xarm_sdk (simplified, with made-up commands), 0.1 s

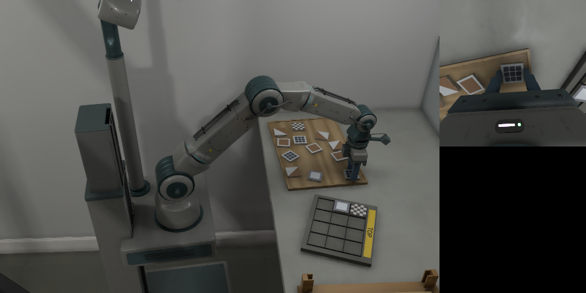R 667 44 25, 0 0 -100, -14 -99 0, 46. Base. Camera 82 -1134 1096, 9 79 -61, 99 -13 -3
arm.set_servo_cartesian([666.7, 43.7, 25.0, 179.7, 0.2, -8.2])
arm.set_gripper_position(357)
base.move(0.0, 0.0, 0.0)

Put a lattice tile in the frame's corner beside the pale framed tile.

arm.set_servo_cartesian([665.9, 43.4, 33.9, 179.8, 0.2, -8.2])
arm.set_gripper_position(326)
base.move(0.1, 0.0, 0.0)
